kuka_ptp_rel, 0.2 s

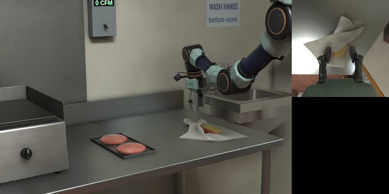R joints 10 46 65 -8 -107 -30, 577 -139 106, 4 -15 -99, 28 -95 15, 54. Torso joints 341. Base. Camera -846 1092 521, 81 -55 -20, -56 -83 -1

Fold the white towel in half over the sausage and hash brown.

PTP_REL {A1 -4.96, A2 -3.88, A3 5.55, A4 -8.27, A5 -1.91, A6 -9.69}
